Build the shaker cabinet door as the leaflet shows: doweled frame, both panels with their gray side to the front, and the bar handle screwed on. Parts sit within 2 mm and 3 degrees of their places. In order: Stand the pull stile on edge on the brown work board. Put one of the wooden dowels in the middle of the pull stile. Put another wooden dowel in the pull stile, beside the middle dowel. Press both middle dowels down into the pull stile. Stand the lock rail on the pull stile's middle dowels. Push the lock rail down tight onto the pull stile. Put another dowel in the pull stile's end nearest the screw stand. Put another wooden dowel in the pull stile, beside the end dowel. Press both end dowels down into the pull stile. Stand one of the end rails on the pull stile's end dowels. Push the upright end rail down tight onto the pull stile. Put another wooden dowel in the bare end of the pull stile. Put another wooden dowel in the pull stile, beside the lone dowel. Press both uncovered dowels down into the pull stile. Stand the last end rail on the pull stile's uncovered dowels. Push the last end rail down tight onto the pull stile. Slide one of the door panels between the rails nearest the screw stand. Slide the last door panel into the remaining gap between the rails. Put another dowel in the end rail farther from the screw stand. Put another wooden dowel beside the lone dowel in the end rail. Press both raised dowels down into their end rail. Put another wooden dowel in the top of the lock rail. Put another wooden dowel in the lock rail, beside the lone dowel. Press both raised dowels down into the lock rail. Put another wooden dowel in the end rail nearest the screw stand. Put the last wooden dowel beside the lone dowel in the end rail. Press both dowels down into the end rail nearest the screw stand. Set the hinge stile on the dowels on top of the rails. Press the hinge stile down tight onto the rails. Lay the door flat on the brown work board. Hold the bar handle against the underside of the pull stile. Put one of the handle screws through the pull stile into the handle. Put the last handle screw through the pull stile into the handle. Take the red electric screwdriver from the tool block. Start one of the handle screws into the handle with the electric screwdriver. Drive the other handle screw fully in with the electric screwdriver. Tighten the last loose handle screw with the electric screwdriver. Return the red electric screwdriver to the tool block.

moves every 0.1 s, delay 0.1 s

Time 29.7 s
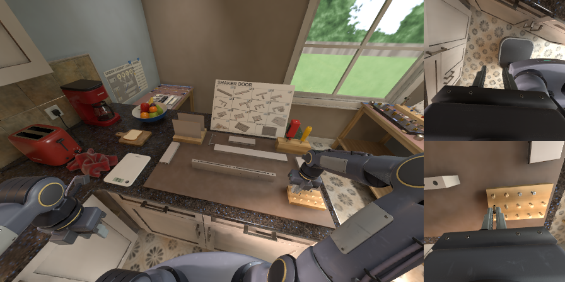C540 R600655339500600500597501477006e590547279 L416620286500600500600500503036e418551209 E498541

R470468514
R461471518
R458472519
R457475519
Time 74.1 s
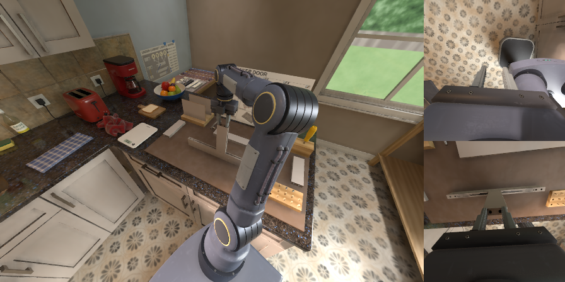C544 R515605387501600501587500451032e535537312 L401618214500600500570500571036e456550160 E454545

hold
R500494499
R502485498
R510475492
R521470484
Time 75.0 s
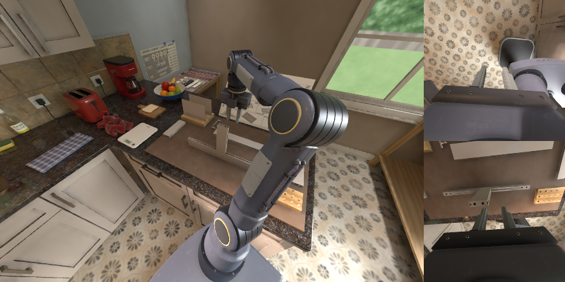C544 R527593378501600501587500451032e541536300 L401619214500600500570500571036e456549160 E454545

R543512468
R540520471499500500500
R538527472
R535531474
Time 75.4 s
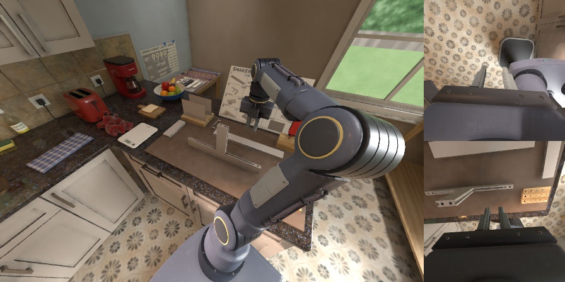C544 R544597365500600501587500451018e547536286 L401619214500600500570500571036e456549160 E454545

R533535475500500500500
R531538477
R528540479
R527543479
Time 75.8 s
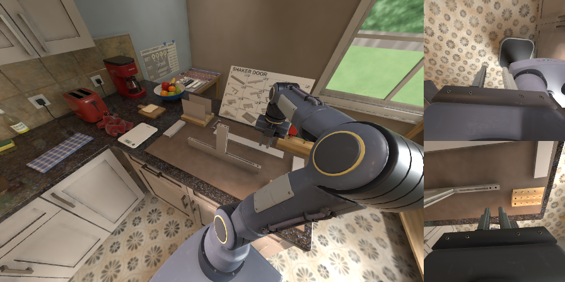C544 R558611354500600501587501451018e548537278 L401619214500600500570500571036e456549160 E454545

R526544480
R524544482
R523547483
R521547484
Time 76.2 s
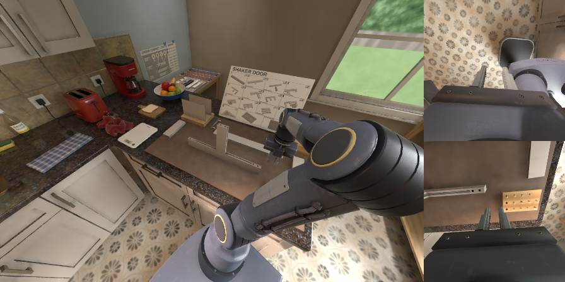C544 R569629346500600501587501451018e547536279 L401619214500600500570500571036e456549160 E454545

R517543486
R514541488500501500500
R508531494
R504521498500500499500
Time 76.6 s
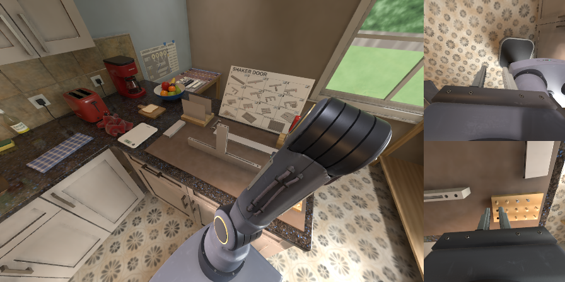C544 R576649340499600501587501451018e544535294 L401619214500600500570500571036e456549160 E454545

R502510500
R501503500500500499500
R500500499
hold
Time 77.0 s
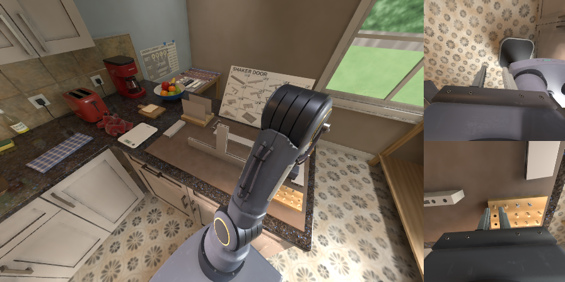C544 R577654339500600500587500450018e538536306 L401619214500600500570500571036e456549159 E454545

hold
hold
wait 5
R499505500
R499510500
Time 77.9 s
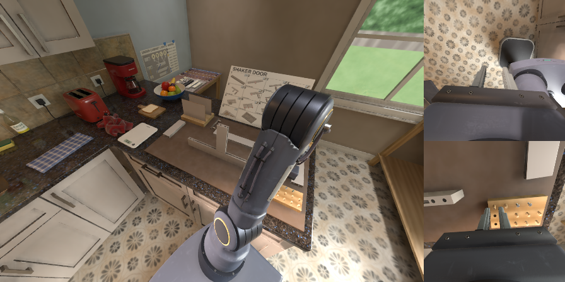C544 R577654339500600500587500451018e538536306 L401619214500600500570500571036e456549160 E454545

R499513500e486509531
R500511500
R500507500
hold
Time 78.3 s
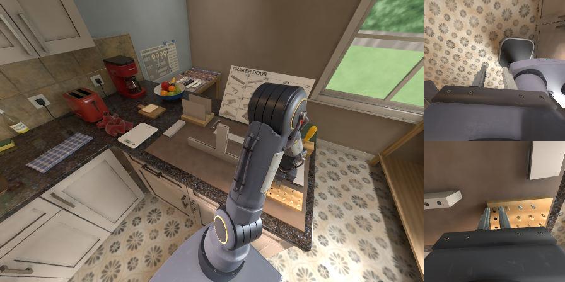C544 R577659339500600500587500451018e533539317 L401619214500600500570500571036e456549159 E454545

hold
R500499500500500500482
hold
hold
hold
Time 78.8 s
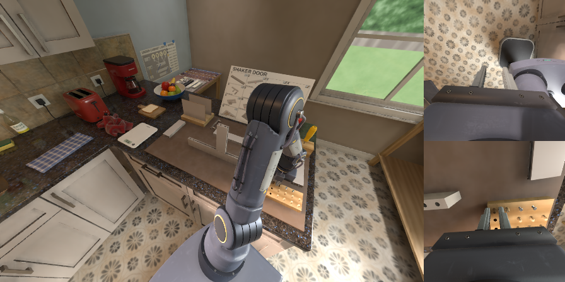C544 R577659339500600500587500451018e533540318 L401619214500600500570500571036e456549160 E454545

hold
hold
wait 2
R500493500
R499486500
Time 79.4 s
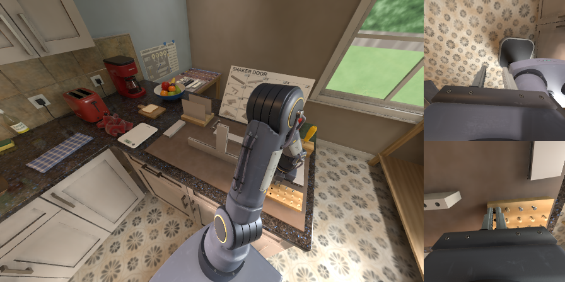C544 R577659339500600500587500451006e533540318 L401619214500600500570500571036e456549160 E454545

R498480500500500501500
R498479499499500501500
R495475502498500501500
R491467508497501501500
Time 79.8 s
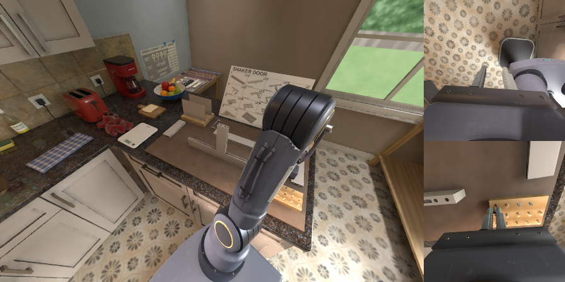C544 R576653339499600500587501451006e541536301 L401619214500600500570500571036e456549160 E454545

R481466515495502502500
R473469523495502502500
R469478529
R468491535500499499500
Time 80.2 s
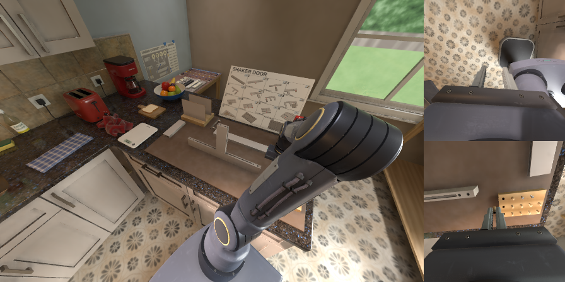C544 R570639345497600495586500449006e547536289 L401619214500600500570500571036e456549160 E454545

R470504536503499498500
R474513531505499498500
R482517522505499499500
R491517510503499499500
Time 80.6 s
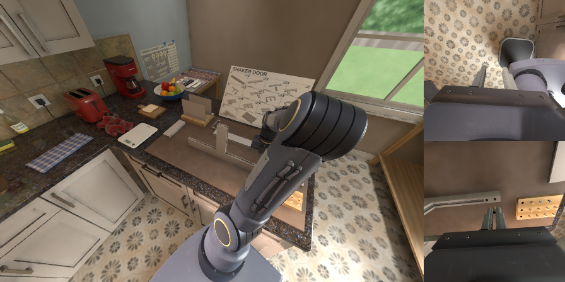C544 R558639359500600497586499450006e542536298 L401619214500600500570500571036e456549159 E454545

R498513503
R500506500501500500500
hold
hold
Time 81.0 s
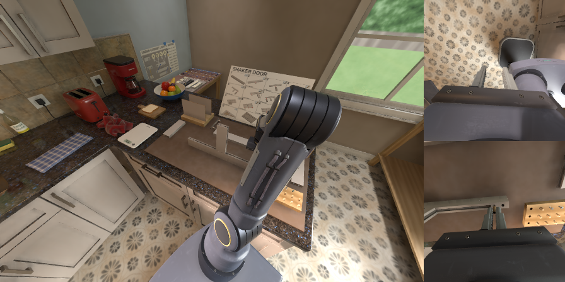C544 R556644362500600500587500450006e539536304 L401619214500600500570500571036e456549159 E454545

hold
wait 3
R500504499
R500508500
R500510500
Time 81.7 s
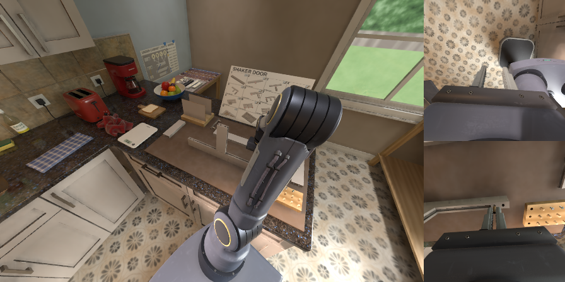C544 R556645362500600501587500450006e539536304 L401619214500600500570500571036e456549160 E454545

R500509500500500500510
R500508499500500500508
R500507499
R500506500
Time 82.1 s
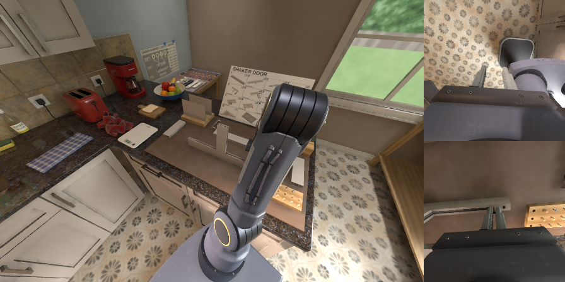C544 R556648362500600501587500450006e537537308 L401619214500600500570500571036e456549160 E454545

R500503500
hold
hold
hold
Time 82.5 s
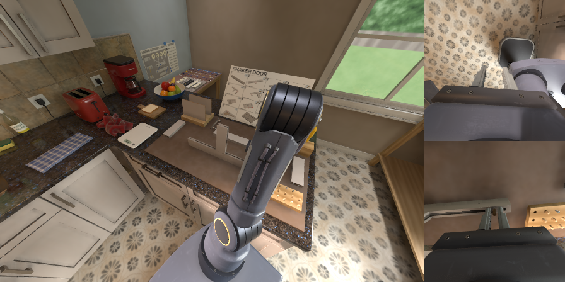C544 R555650362500600500587500450014e536537309 L401619214500600500570500571036e456549159 E454545

hold
R500493500
R501484498
R507475492
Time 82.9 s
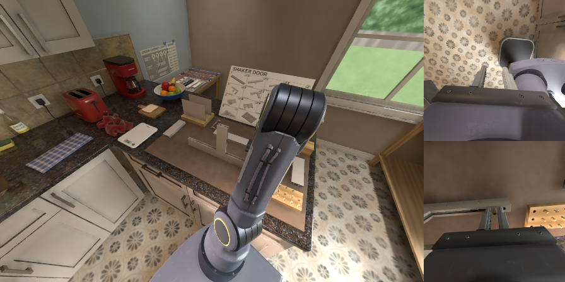C544 R556648362500600500587500450014e537537308 L401619214500600500570500571036e456549159 E454545

R514471485500500501500
R523475474
R530483466499500501504
R532494461
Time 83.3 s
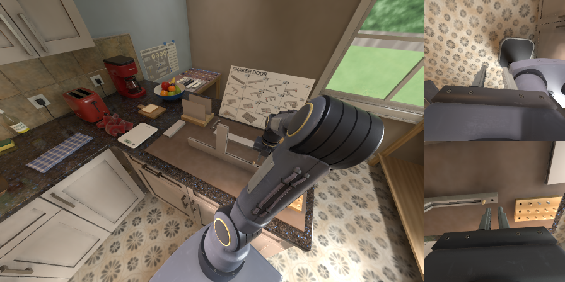C544 R562638354499600501587501450014e545536293 L401619214500600500570500571036e456549160 E454545

R531504459e512503468
R528516460e509503476
R525524461500499499500e505503485
R519528468
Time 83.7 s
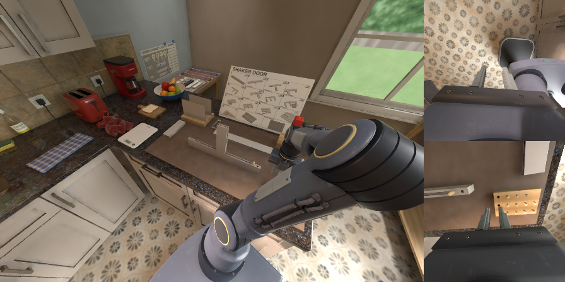C544 R575641338498600500587501450018e550537280 L401619214500600500570500571036e456549160 E454545

R514528475500500498500
R508525486
R503519495
R500510500
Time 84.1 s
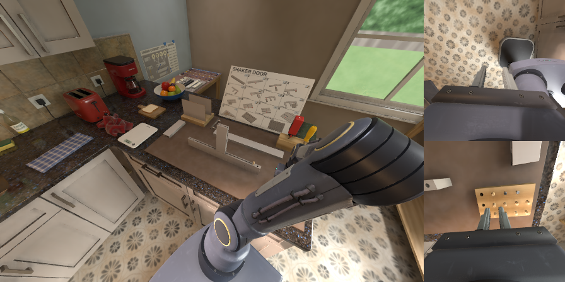C544 R580652329500600500587500451018e551537281 L401619214500600500570500571036e456549160 E454545

hold
hold
hold
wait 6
R500505501
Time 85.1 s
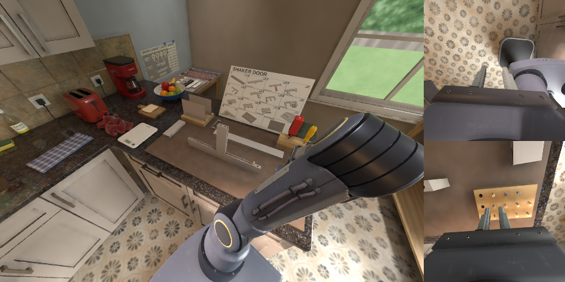C544 R580654329500600500587500451018e551538284 L401619214500600500570500571036e456549160 E454545

R500511501500500501500
R499513501
R499512501
R500507500
